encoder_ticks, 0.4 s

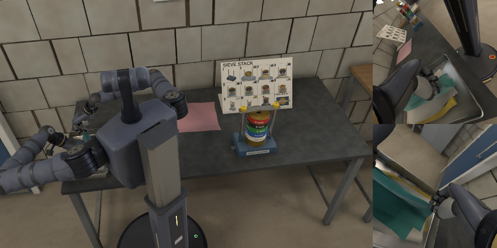R joints 77 24 -94 94 64 -46 22, 537 40 91, 1 1 -100, 57 82 1, 0, tips 17 44 122, 24 56 126, 5 51 124, -10 43 56, -22 41 51. L joints 66 54 -83 113 110 -70 -74, 366 146 91, -1 -2 -100, 56 83 -3, 0, tips 15 -28 123, 20 -44 123, 5 -42 123, -10 -43 56, -22 -42 51. Torso joints 662. Base. Camera -784 448 1324, 55 -47 -69, -67 -74 -3
2927,2321,979,3117,2779,1527,2299,0,17,44,122,24,56,126,5,51,124,-10,43,56,-22,41,51,2804,2663,1104,3330,3295,1248,1204,0,15,-28,123,20,-44,123,5,-42,123,-10,-43,56,-22,-42,51,662,0,0,2048

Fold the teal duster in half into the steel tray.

2900,2266,974,3033,2773,1553,2275,0,18,60,115,22,44,121,5,45,120,-10,43,56,-21,41,51,2777,2669,1102,3272,3295,1242,1133,0,17,-47,117,19,-36,119,4,-36,119,-11,-43,56,-22,-42,51,662,0,0,2048
